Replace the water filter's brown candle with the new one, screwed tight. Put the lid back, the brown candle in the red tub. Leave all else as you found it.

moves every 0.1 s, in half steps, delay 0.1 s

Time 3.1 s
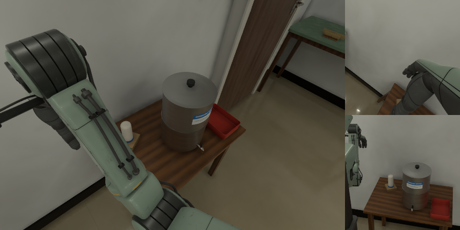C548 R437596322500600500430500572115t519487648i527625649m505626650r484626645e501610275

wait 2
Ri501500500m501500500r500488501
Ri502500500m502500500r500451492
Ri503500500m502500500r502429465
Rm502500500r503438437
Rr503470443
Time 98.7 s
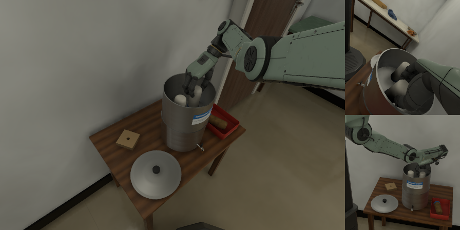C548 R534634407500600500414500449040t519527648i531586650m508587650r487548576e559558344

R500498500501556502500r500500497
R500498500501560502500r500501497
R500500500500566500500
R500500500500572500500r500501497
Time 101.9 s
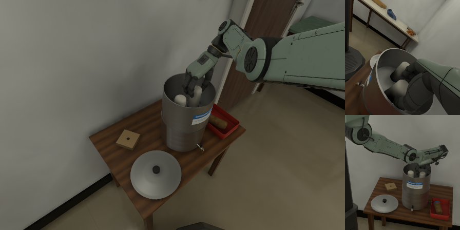C548 R534634407500600500417500445044t520525649i531588650m508588650r487548579e559555345

R502500499500496500500t501515497i499492498m500492497r500501498
Rt503530492i498485496m500486495r500500496
Rt504538488i498480495m500481493
Rr500500496
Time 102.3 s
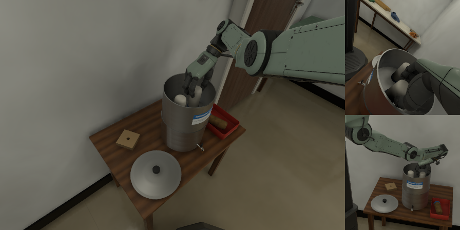C548 R534634407500600500419500441041t520526648i531586650m508587650r487549578e558554347

Rt504538488i497479495m500479493r500500497
Rr500500497
R500498500500510500500r500501497
R500500500500528500500m499480493r500501497
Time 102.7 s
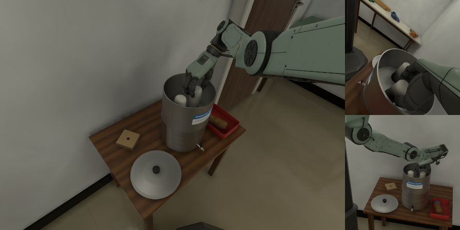C548 R534634407500600500418500442040t520527649i531586650m508586650r487548573e559555346

R502500499500542500500t503535488i498481495m499481493r500501497
R502500499500550500500t503534489i498482495m499482494r500501497
R500500500500556500500t503533490
R500500500500560500500t503532490r500501498
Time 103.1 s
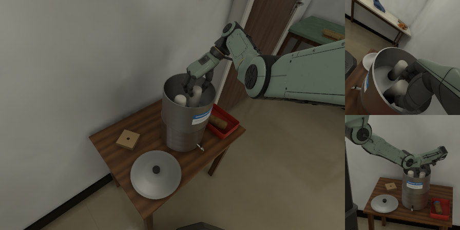C548 R534634407500600500406500467040t519527648i532586650m507586650r487550570e561566337

R500500500500568500500i497483496m500483494r500502499
R503500501500574500500
R503500501502578499500
R501500502502580499500t503531491
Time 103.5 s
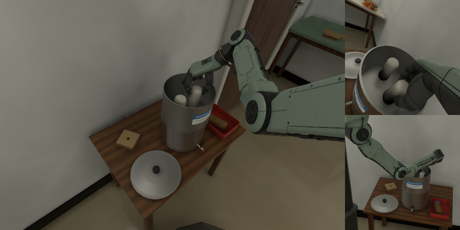C548 R534634407500600499401500517040t519527649i531586650m507586650r487552568e562579322

R501500502500578500500
R501500502500574500500
R501500502502570499500
R501498502502562499500t502531491i498483496m500484495
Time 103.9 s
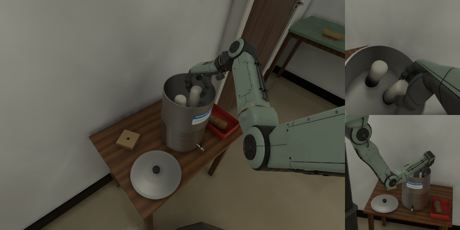C548 R534634407500600499427500569040t520527649i531586650m508586650r487552568e560589305

R501498502500550500500t501525493i498486497m500487496
R503498501500526500500t500510498i499495499m500495499
Rt499500500i500501500m499500500
R503498501500498500500t500499500m500501500
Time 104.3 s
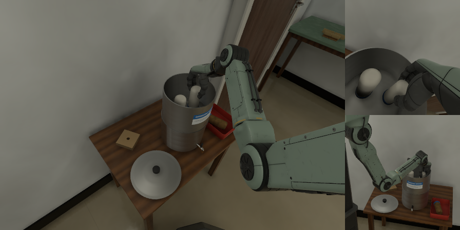C548 R534634407500600500457500590041t521526649i531586650m508586650r487552568e558592298

R502498499500492500500i500501500
R500498500500478500500t499500500m500501500
R500500500500462500500t499498500i499502500m500503500
R500502500500446500500t499494500i499506500m500506500r500499503
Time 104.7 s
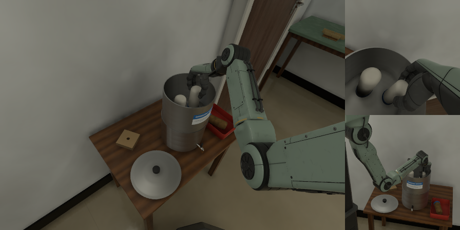C548 R534634407500600500450500587045t521524649i532588650m508587650r487552568e558592299

R500502500500434500500t499494500i499506500m500506500r500497507
R500500500498428501500t499496500i500504500r500497508
R500500500498424501500i500500499m501501500r500498508
R500500500498420501500t500501500i500499500
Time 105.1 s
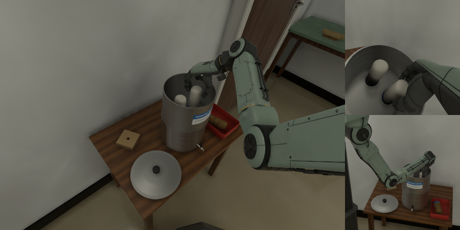C548 R534634407500600501416500555056t520518649i531594650m507594650r487549574e561587309

R500498500498420501500r500500503
R500498500500424500500r500500502
R499500498500430500500
R499498498497438499500
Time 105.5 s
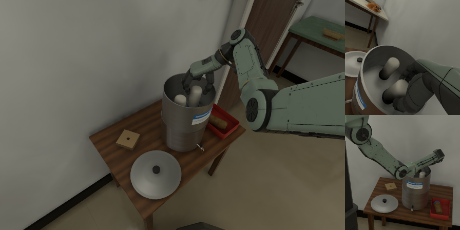C548 R534634408500600501400500498055t520519649i531593650m508594650r487549579e562576327

R500498500497444499500t500501500i500498500m500498500
R500498500500448500500t500505500i500495500m500494500
R500500500500454500500t500508500i500491500m500491500
R500498500500470500500t500510500i500494500m500494500
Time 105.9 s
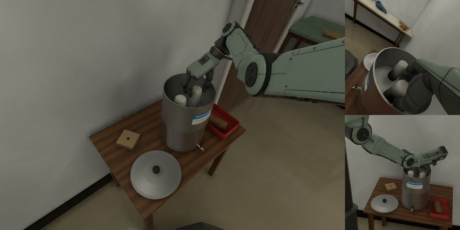C548 R534634407500600500411500455052t520520649i531591650m508592650r487549580e560561341

R500498500500486500500t500504500i500494500m500499500
R500500500499494498500t500508498i499494498m500494497r500500499
R500500500499496498500t501523494i499486497m499487495r500500497
R500500500500510500500t503536488i498480494m499480493r500500496
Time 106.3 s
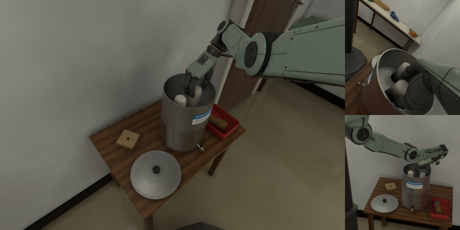C548 R534634407500600500418500442043t520525649i531587651m508588651r487549580e558554347

R500498500500530500500t504538487
R502498499500544500500t504538487i497479494m499480493r500500497
R502498499501552502500r500500497
R502498499501556502500r500500497
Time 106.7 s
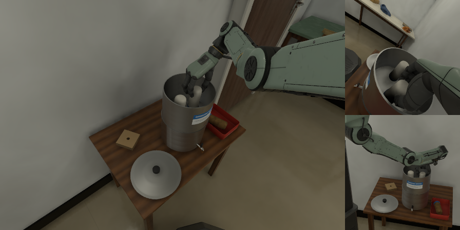C548 R534634407500600500409500458040t520527648i531586650m508586650r487549575e560562340

R500498500500560500500r500501497
R500498500500568500500r500501497
R500498500502574499500t503536488r500501497
R500498500502578499500
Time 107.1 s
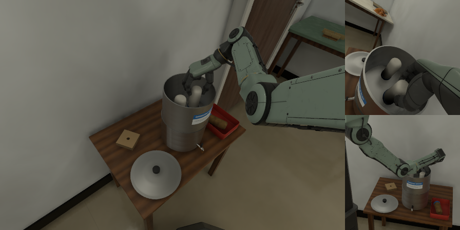C548 R534634407500600499400500504040t520527648i531586650m507586650r487549572e562577326

R501498502501580502500t502535489i498480495m500481494r500501497
R503498501501578502500
R503498501502574499500t502534489i498481495m500482494r500501498
R501498502502570499500t501532490i498481495m500482494r500501499
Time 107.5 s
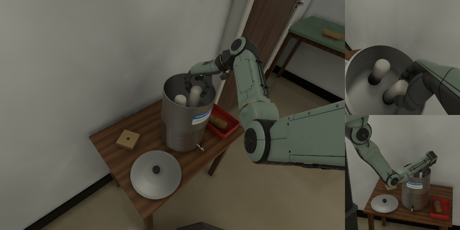C548 R534634407500600500424500565040t520527649i531586650m508586650r487551568e560590305

R501498502500560500500t501531491i498482496m500483495
R501498502500546500500t501523494i498486497m500487496
R501498502500524500500t500508499i499496499m499495499
Rt500501500i500501500m499500500r500499500
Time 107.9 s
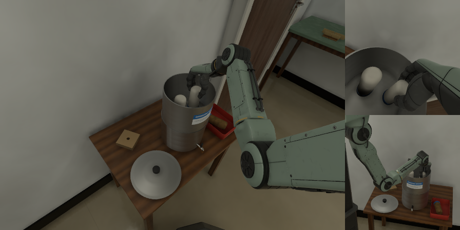C548 R534634407500600500454500589040t520526649i532585650m509586650r487551567e558592298

R503498501500498500500t500500499m499501500
R502498499500492500500t500501500i500501500m500501500
R502498499500476500500t499500500i499501500m500501500
R500500500500460500500t500498500i499503500m500503500
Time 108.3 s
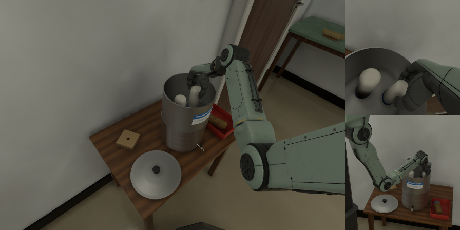C548 R534634407500600500455500589044t521524649i532587650m508588650r487551567e558592298

R500502500500444500500t499494499i499507499m500507499r500499504
R500502500500434500500t499493499i500507499r500499506
R500500500498428501500t499496500i500504500m500503500r500498509
R500500500498424501500t499499500i500500501r500499507
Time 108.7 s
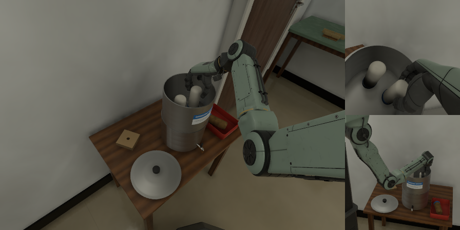C548 R534634407500600501420500559057t520518648i531595650m508594650r487549572e561587310

R499500498498420501500i500498500r500499506
R499500498500420500500t500501500
R500498500500424500500r500500502
R500498500497432499500
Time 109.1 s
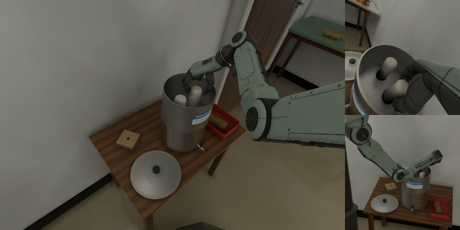C548 R534634407500600501401500511056t519518648i531593650m508593650r487548579e562579323

R499498498497438499500
R499500498500442500500t500501500i500499500m500498499
R500498500500450500500t500505500i500496500m500494499
R500498500499456498500t500508500i500492500m500491499
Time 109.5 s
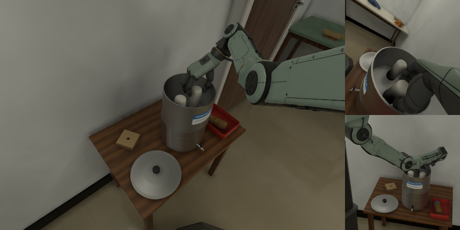C548 R534634407499600501407500463055t520519648i531593650m508593650r487548579e561565338

R500498500499470498500t500510500i500490500m500490500
R500500500500486500500t500503500i500496500m500501500
R502500499500496500500t500502500i500499500m500499500
R502500499500498500500t501517496i499492498m500492497r500500498
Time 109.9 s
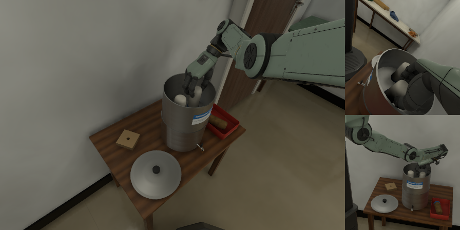C548 R534634407500600500418500442043t520525649i531587650m508587650r487548579e558555346

Rt503531491i498485496m500484495r500500496
R500500500500498500500t504537488i498481495m500481493
Rt503535489r500500496
Rt503536488i498480495m499480493r500500497
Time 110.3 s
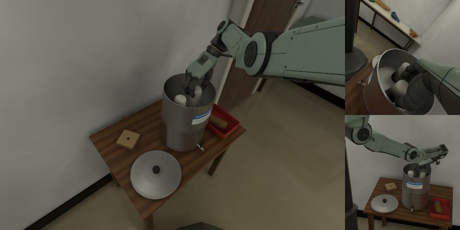C548 R534634407500600500419500441040t520527648i531586650m508587649r487548576e558554347

Rr500500497
R500500500500514500500r500501497
R500500500500532500500
R500500500500544500500r500501497
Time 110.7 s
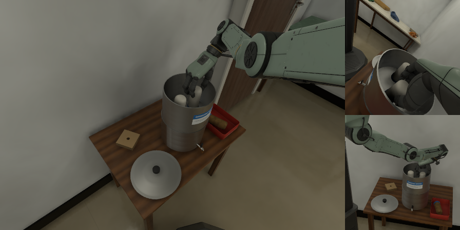C548 R534634407500600500417500445039t520527648i532586650m507586649r487549572e559556345

R500500500500554500500
R500500500500558500500r500501497
R501500502500562500500
R501500502501568502500
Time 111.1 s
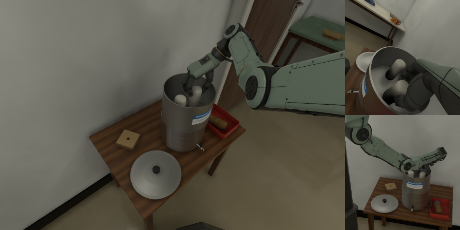C548 R534634407500600500402500480039t520527648i532586650m507586649r487550569e561570333

R501500502501574502500r500502499
R501500502500578500500
R501500502500580500500
R501500502502578499500
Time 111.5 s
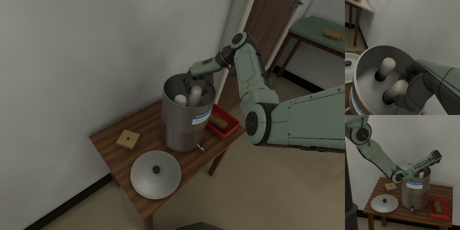C548 R534634407500600499406500534039t520527648i532586650m507586649r487552567e562583316

R501500502502574499500
R501500502500568500500
R501500502501558502500
R501498502502546499500t501526493i498486497m500486496
